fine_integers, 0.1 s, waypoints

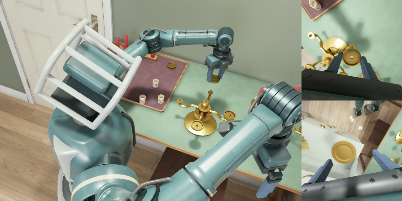R 372 -305 473, 0 0 -100, 0 100 0, 110. L 569 298 195, -1 -1 -100, 97 25 -1, 49. Base. Camera 58 -603 1040, 17 68 -71, 98 -20 4
37179,-30469,47292,1,-31414,-11,11000,56919,29813,19498,-19285,-24773,252,4911,0,0,0

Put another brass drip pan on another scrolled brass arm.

37164,-30465,47268,1,-31415,-7,11000,56881,29869,18333,-19280,-24774,269,4432,0,-40,-5
